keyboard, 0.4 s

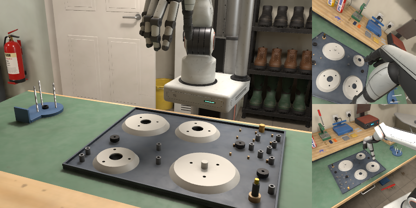R 58 165 927, 0 100 0, -50 0 -87, 136, tips 21 -16 175, 30 148 177, 6 149 178, -18 150 173, -40 147 146. Base. Camera 1263, 0 36 93, 100 0 0

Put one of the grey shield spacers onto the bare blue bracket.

> d1 f6
